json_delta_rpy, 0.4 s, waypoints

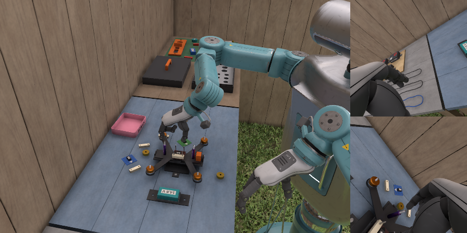R 536 -205 127, -5 -15 -99, 92 -39 1, 32, tips 15 14 125, 15 80 126, 6 43 74. L 425 187 227, 0 0 -100, -100 0 0, 96, tips 15 12 123, 21 -106 124, 4 -106 125. Base. Camera 737 564 744, -22 -80 -55, -97 25 1

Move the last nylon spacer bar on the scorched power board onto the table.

{"right": {"position": {"x": -12.0, "y": 17.3, "z": -37.8}, "rotation": {"roll": -2.5, "pitch": 1.6, "yaw": -2.5}, "thumb": {"thumb_x": 0.1, "thumb_y": 0.1, "thumb_z": 0.0}, "index": {"index_x": 0.0, "index_y": 0.4, "index_z": 0.0}, "middle": {"middle_x": 0.0, "middle_y": 0.2, "middle_z": -0.2}}, "left": {"position": {"x": 0.0, "y": -0.3, "z": 0.1}}}
